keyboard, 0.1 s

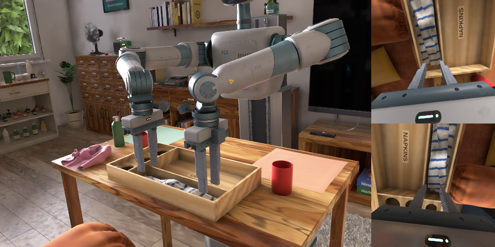R -143 389 898, 0 100 0, -64 0 -77, 44. L 39 388 745, 0 100 0, 64 0 77, 44. Base. Camera 460, -2 28 96, 100 6 0

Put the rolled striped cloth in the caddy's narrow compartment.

R> f6 L> f5 j1
